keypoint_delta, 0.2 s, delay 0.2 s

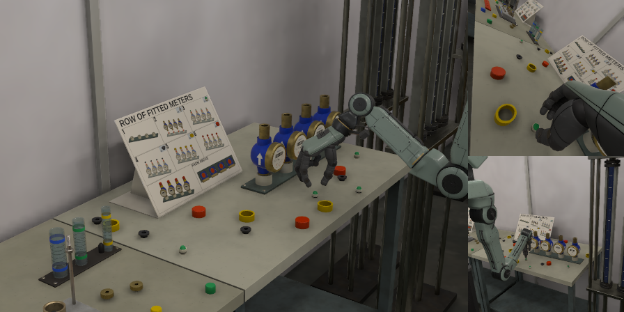R 248 884 2053, -3 100 0, -100 -3 -8, 29, tips 19 32 148, 31 80 150, 8 81 150, -13 49 80. Base. Camera 941, 0 37 93, 100 0 0

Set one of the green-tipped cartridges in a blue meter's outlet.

R500518499495500500504500500t500501500i500499500m500498500r500500500 B500500500
